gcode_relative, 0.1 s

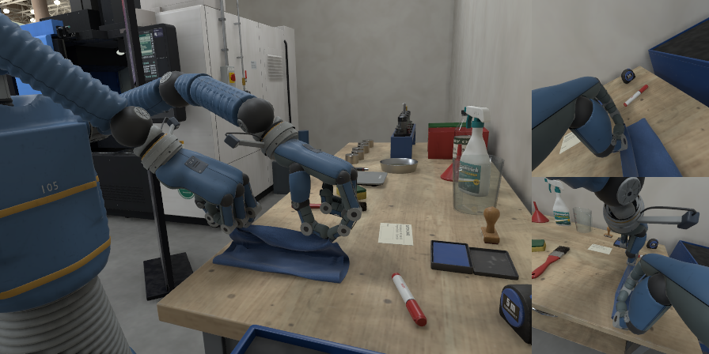R 778 -13 61, 3 35 -94, 100 -3 2, 0, tips 30 61 177, 33 85 179, 11 72 101, -19 69 90. L 1004 -17 61, 16 -13 -98, -99 3 -16, 0, tips 30 -63 175, 34 -83 178, 11 -72 101, -19 -69 90. Camera 1174 -692 368, -40 88 -24, 91 40 -7

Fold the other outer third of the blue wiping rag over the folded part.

T1 G91 G1 X-0.8 Y-7.0 Z-4.6 A3.4 B0.0 C0.0 S0.4
T2 G91 G1 X0.7 Y-6.9 Z-3.9 A1.0 B-0.5 C0.2 S0.1
